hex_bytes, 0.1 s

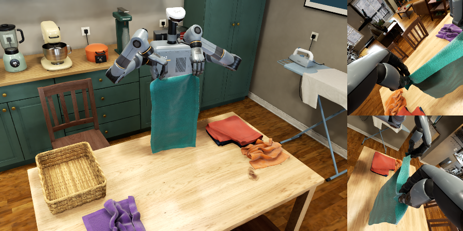R -53 636 1439, 1 100 0, 100 -1 5, 1, tips 17 35 125, 24 52 125, 6 53 127, -13 48 121. L 137 638 1489, 0 100 -1, -23 1 97, 0, tips 17 -44 122, 25 -58 122, 6 -53 127, -13 -51 121. Base. Camera 1915, 2 53 85, 100 -3 0

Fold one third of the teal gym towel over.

800800800800800800FFF800800800800800800800800800800800800800800800800800800FFF800800800800800800800800800800800800800800800
